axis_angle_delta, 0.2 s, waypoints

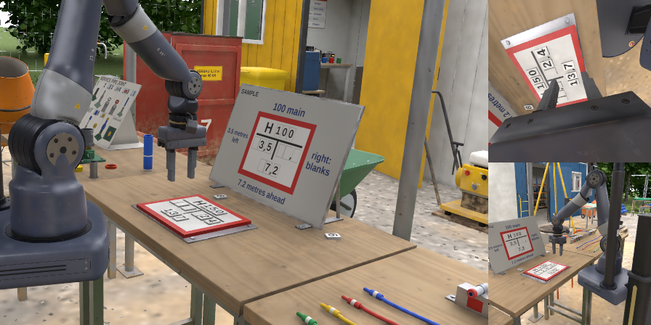R 366 164 134, 1 1 -100, -95 -30 -1, 45. Base. Camera 70 -1060 486, 34 91 -24, 94 -34 6

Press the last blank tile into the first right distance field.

position: -2.0 -1.1 1.4; rotation: -0.47 0.88 -0.03 0.3
